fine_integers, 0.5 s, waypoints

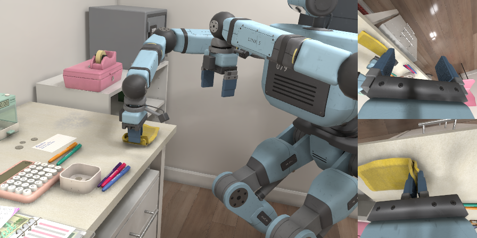R 687 -111 29, -7 -8 -99, 66 74 -10, 7. L 508 58 228, 0 0 -100, 0 100 0, 94. Camera 1115 888 494, -47 -81 -34, -87 48 6
68705,-11146,2910,-11075,-28961,1506,661,50836,5837,22797,13,-31397,7,9400

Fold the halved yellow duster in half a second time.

64954,-15541,8267,-11424,-29858,-2734,541,50783,5829,22859,13,-31402,2,9400
